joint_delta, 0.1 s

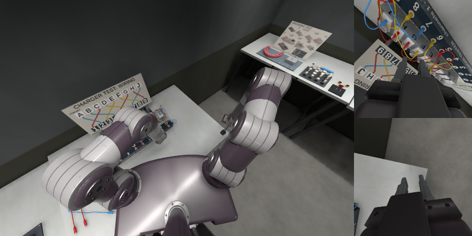R joints 37 26 39 112 0 -24 0, 366 -422 182, 37 -28 -89, -61 -80 0, 32. L joints -36 4 85 82 -106 42 22, 405 116 180, 63 34 -70, -75 52 -41, 32. Torso joints 846. Base. Camera 10 -12 908, 52 -8 -85, -15 -99 0

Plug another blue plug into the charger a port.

R500497513489501501499500 L537483512530512482651500 T502 B500500500
